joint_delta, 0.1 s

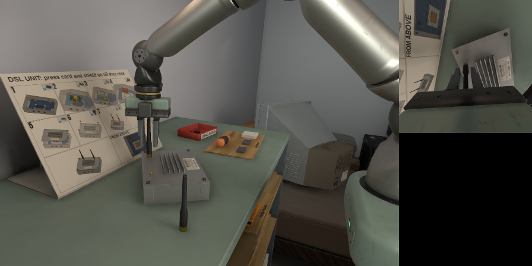R joints -13 42 -9 82 7 56 70, 636 77 93, 0 0 -100, -92 -39 0, 25. Torso joints 476. Base. Camera 228 651 322, 39 -88 -28, -91 -42 4

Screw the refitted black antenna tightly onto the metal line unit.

R544497567501446496247500
